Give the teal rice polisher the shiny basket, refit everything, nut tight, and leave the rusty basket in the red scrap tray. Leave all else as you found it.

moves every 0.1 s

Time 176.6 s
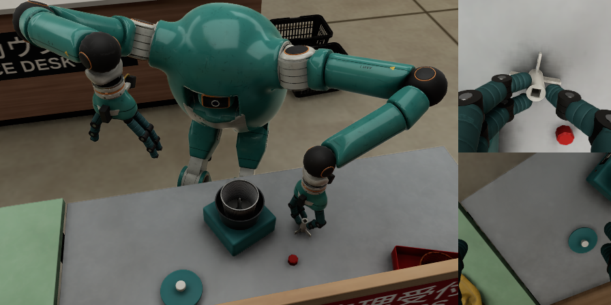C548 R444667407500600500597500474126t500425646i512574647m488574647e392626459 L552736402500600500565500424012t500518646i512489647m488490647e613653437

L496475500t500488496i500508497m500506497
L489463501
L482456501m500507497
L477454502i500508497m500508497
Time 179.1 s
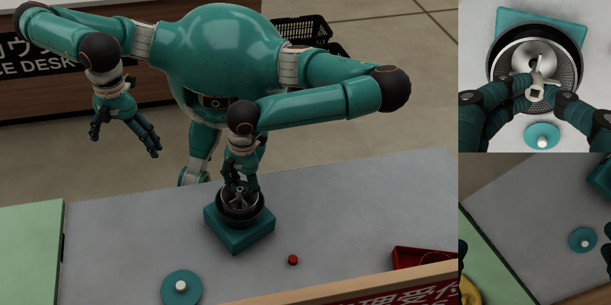C548 R444667407500600500597500474126t500425646i512574647m488574647e392626459 L508705403500600500571500429008t500516645i512490646m488491646e581637416

L500505500
L500506500
L500506500
L500506500
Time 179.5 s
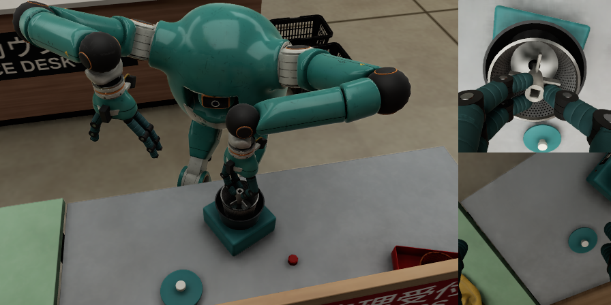C548 R444667407500600500597500474126t500425646i512574647m488574647e392626459 L508708403500600500571500429008t500516645i512490646m488491646e581638415

L500506500
L500506500
L500505500
L500505500
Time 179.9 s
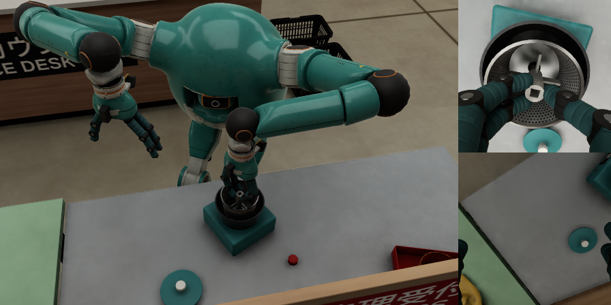C548 R444667407500600500597500474126t500425646i512574647m488574647e392626459 L508710403500600500571500429008t500516645i512490646m488491646e581639415

L500506500
L500506500
L500505500
L500505500
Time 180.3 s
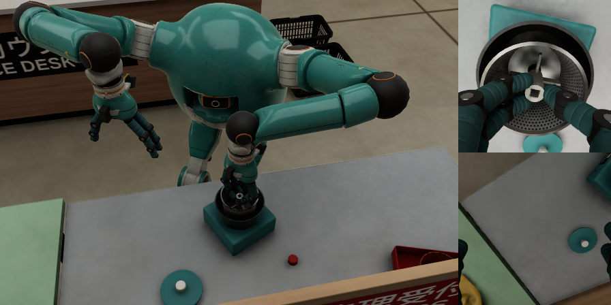C548 R444667407500600500597500474126t500425646i512574647m488574647e392626459 L508713403500600500571500429008t500516645i512490646m488491646e581640414

L500506500
L500506500
L500505500
L500505500
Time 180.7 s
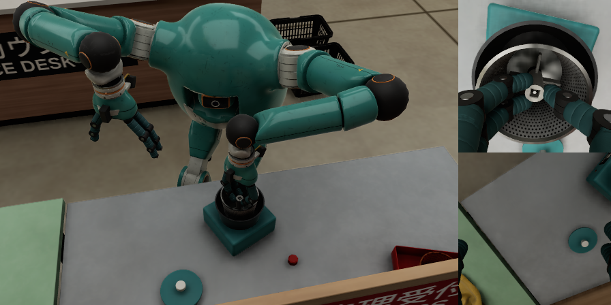C548 R444667407500600500597500474126t500425646i512574647m488574647e392626459 L508715403500600500571500429008t500516645i512490646m488491646e581641414

L500505500
L500504500
L500504500e498498500
L500504500
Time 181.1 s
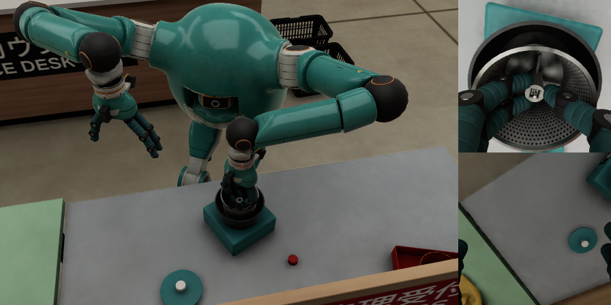C548 R444667407500600500597500474126t500425646i512574647m488574647e392626459 L508717403500600500571500429008t500516645i512490646m488491646e580641413

L500504500
L500505500t500490496
L500500500t500488495i500508497m500508497
L500499500
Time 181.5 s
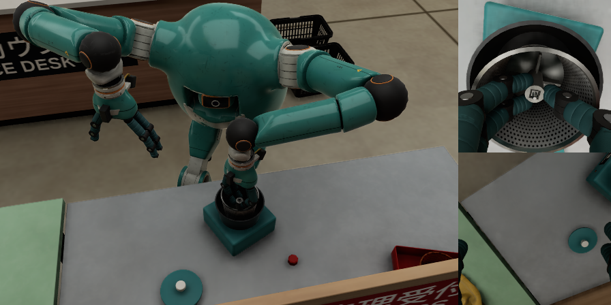C548 R444667407500600500597500474126t500425646i512574647m488574647e392626459 L508717404500600500571500429008t500516645i512491646m488491646e580641414

hold
hold
hold
hold
Lt500494498i500505498m500505498
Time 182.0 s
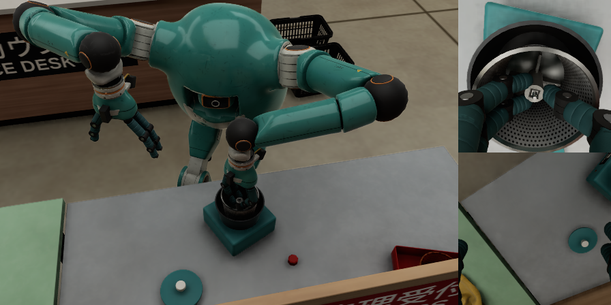C548 R444667407500600500597500474126t500425646i512574647m488574647e392626459 L508717403500600500571500429008t500515645i512490646m488491646e580641413

Lt500499500i500501500m500501500
Lt500501500i500499500m500499500
Lt500502500i500497500m500497500
L500498500
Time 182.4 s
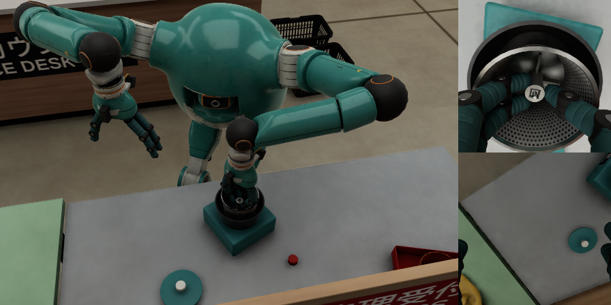C548 R444667407500600500597500474126t500425646i512574647m488574647e392626459 L508717403500600500571500429012t500517645i512489647m488489646e580641413

L500496500t500501500
L500493500m500499500
L500489500
L501482499500501500500t500499500i500497500m500497500
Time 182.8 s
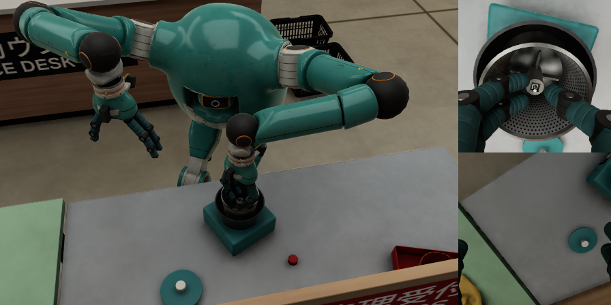C548 R443667407500600500597500474126t500425646i512574647m488574647e392626459 L508713403500600500571500429014t500518646i512487647m488487646e581640414

L502477498t500502500i500494500m500494500
L508476494500503500500t500508500i500488500m500488500
L515479489500504500500
L524487481500504500500
